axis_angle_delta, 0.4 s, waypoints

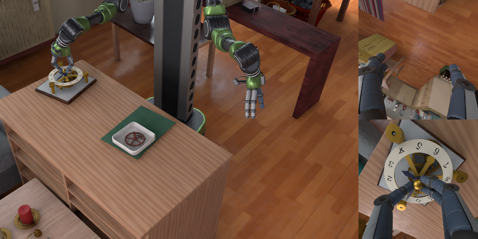R 537 -284 900, -1 0 -100, -57 82 0, 11, tips 0 -16 145, 12 12 146, -12 12 145. L 532 685 1057, 33 34 -88, -94 6 -33, 126, tips 0 75 145, 12 -74 147, -12 -74 147. Base. Camera 1762 930 2073, -67 -32 -67, -46 89 4

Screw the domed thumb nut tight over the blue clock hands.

right position: -0.2 -0.1 0.1; rotation: -0.01 0.00 -1.00 54.2; gripper: 0.0; thumb: 0.0 1.1 -0.5; index: 0.0 -0.9 -0.4; middle: 0.0 -0.6 -0.2
left position: 0.0 0.0 0.0; rotation: -1.00 0.00 -0.01 0.1
base: 0.0 0.0 0.0
